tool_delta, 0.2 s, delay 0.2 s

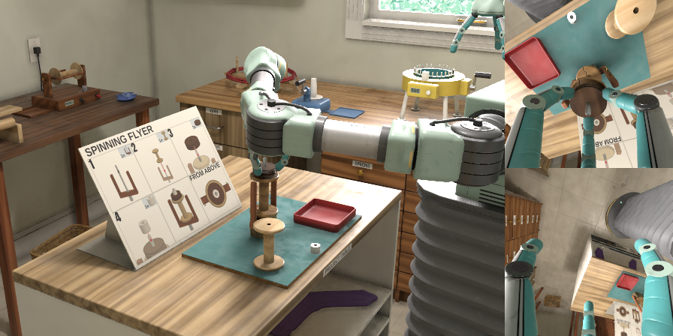R 619 332 1744, 0 100 0, -67 0 -75, 142, tips 0 -82 147, 71 41 147, -71 41 147. L 26 554 1462, 0 100 0, -45 0 -90, 48, tips 0 31 146, 28 -16 146, -27 -16 146. Base. Camera 745, 0 36 93, 100 0 0

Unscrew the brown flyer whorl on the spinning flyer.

R500500500500500500500 L500499500500501439509t500505500i504498500m496497501 B500500500
